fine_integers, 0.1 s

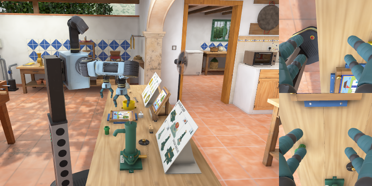R 336 -142 176, 0 0 -100, 91 -42 0, 70, tips 19 -43 131, 19 43 131, -19 43 131, -19 -43 131. L 379 298 112, 0 0 -100, 90 -43 0, 69, tips 18 42 131, 19 -43 132, -19 -43 131, -19 42 131. Base. Camera -265 -1492 706, 47 84 -29, 88 -48 1
33567,-14152,17550,-26459,-16919,-46,7024,1866,-4297,13079,1857,4347,13137,-1857,4260,13122,-1857,-4265,13108,37947,29809,11165,26539,16766,38,6947,1845,4247,13126,1857,-4320,13153,-1857,-4313,13099,-1857,4244,13147,0,0,0

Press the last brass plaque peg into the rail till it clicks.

36603,-18531,20113,-26529,-16945,30,7026,1866,-4316,13079,1857,4326,13136,-1857,4256,13109,-1857,-4301,13107,37951,29822,11149,26551,16772,65,6942,1845,4260,13126,1857,-4355,13164,-1857,-4346,13142,-1857,4209,13142,-5,4,0
